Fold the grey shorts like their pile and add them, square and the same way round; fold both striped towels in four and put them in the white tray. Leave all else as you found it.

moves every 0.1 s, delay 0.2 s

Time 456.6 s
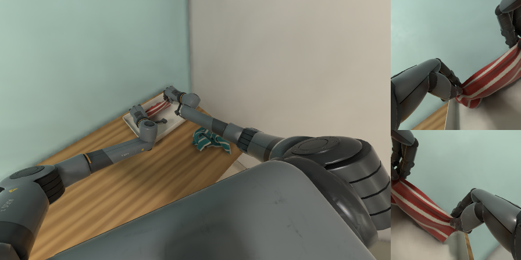C558 R457645401455581539439441553000t516535623i524548624m506551626r487548621e552606305 L423644369464581547549559436000t518463624i524447625m506448626r487452621e401586264 E478558

R509511492499500499500 L509511490499500499500
R509511491499500499500 L509512490498500499500
R509510491499500498500 L508512490498500499500e503504499
R510511491 L508512490498500499500e503503500
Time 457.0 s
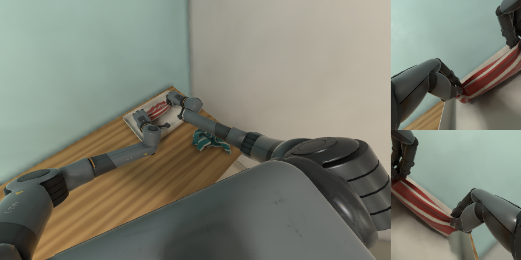C558 R460649397456582537438442554000t516535623i524548624m506551626r487548621e554608302 L426649365466582546549558435000t518463624i524447625m506448626r487452621e402589263 E478558

R509512492499500499500 L508512491
R508512492499500499500 L508512491499500499500
R507512493499500499500 L507513492498500499500
R507512494499500499500 L506513493498500499500
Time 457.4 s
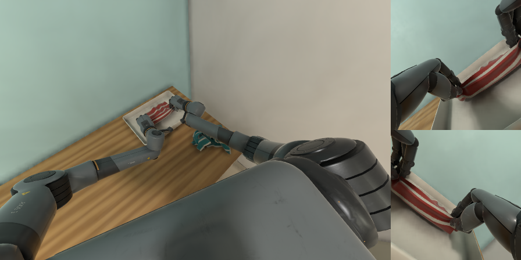C558 R464655393458583536437445555000t516535623i524548624m506551626r487548621e558610298 L430655361467583544550555434000t518463624i524447625m506448626r487452621e404591262 E478558

R505511495499500499500 L504511494
R504509496499500499500 L503509495
R503507498 L502507496499500499500
R502504499500500499500 L502505498
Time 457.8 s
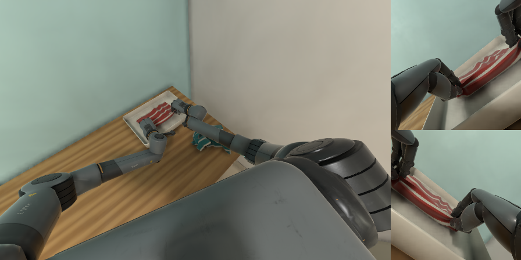C558 R466659391459584535437446555000t516535623i524548624m506551626r487548621e558611297 L432659359468584543551554433000t518463624i524447625m506448626r487452621e405593262 E478558

R501502499
L500501499
hold
hold
R500499501t506535483i498480489m500488493r500502500 L499500500t504463481i498522489m500513492r500498500
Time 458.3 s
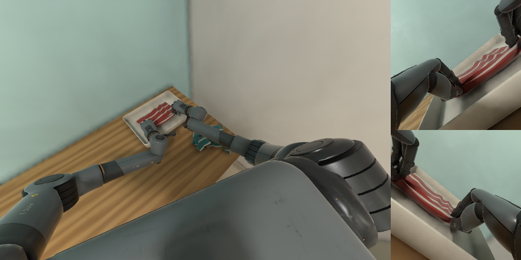C558 R467661390460585535436447556000t516535623i524548624m506551626r487548621e558611296 L433660358468585542551553432000t518463624i524447625m506448626r487452621e406594261 E478558

R499498502t503518493i500498498m500501497r499509501 L499499501t501482492i499507496m500501496r499491500
R499498502t501496500i501515501m500516501r498521502 L498498501t499505499i501487500m500487500r498481500
R499498501t501488501i502520501m500519499r499516500 L498498501t498514500i502483500m500484499r498477502
R499498501t501484502i502521500m500516499 L499497501t498517501i502483499m500484499r499485500
R498498501t500488501i501512499m500509499r499506499 L500497502t499513501i501490499m500491499
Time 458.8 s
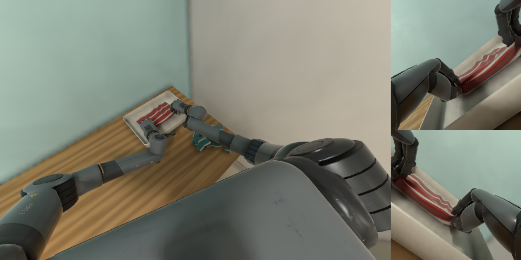C558 R467660391460585535436447556011t517534622i525560625m506563626r486564622e558611296 L432660359468585542552553432011t518465623i525438625m506438625r486436621e405594261 E478558

R498498501t500496500i500503499m500503500 L499498502t500504500i500497499m500497499
R497498501 L499499502i500501500
R497498501t500501500m500499500 L499499502m500501500
R499498501 L500498501
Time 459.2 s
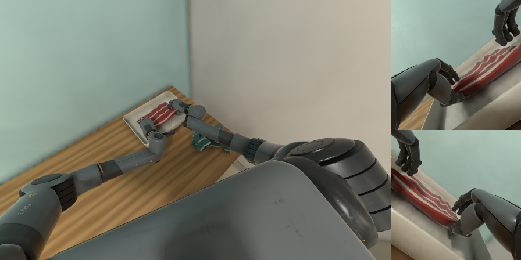C558 R466659391460585535436447556032t517522623i526571624m506571624r485569621e558610297 L431659360468585542551553432032t517477623i526429624m506429624r485429621e405593262 E478558

R502497498 L503497498
R506495494 L506495494
R509490491499500499500 L508490491499500500500e494496499
R510484490498500498500 L508484489498500499500e491493499
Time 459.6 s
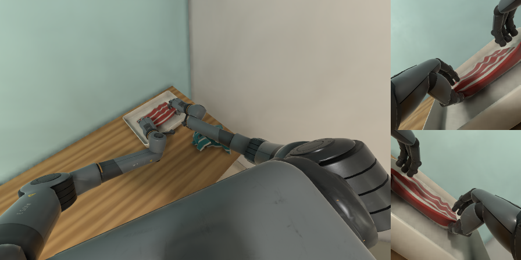C558 R466658391460585535436447556031t517523624i526570624m506570624r485570621e558610297 L432658359468585542551553432031t517477623i526430624m506430624r485429621e405593261 E478558

R510479492496500497500 L507478490496500497500e488492497
R509475495495500495500 L505474492495500496500e487491496
R508473495495499493500e524479520 L504473492493499495500e487489497
R508473495494499493500e522475522 L504474492492500494500
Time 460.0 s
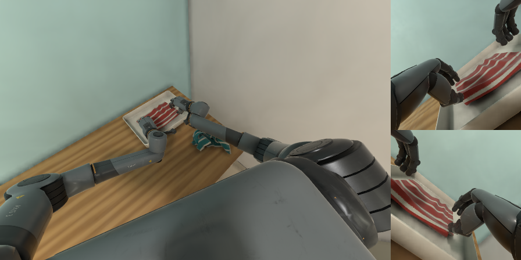C558 R471649387465588531434453558030t517523624i526570624m506570624r485570621e569607298 L436648354472588538553547430031t517477623i526430624m506430624r485429621e400589260 E478558

R509474496493500493500e518475521 L503473492492500494500
R508475496493500493500 L503474492493500495500
R507476497494500493500 L503476492493500495500
R507478498495500493500 L502478493494500495500
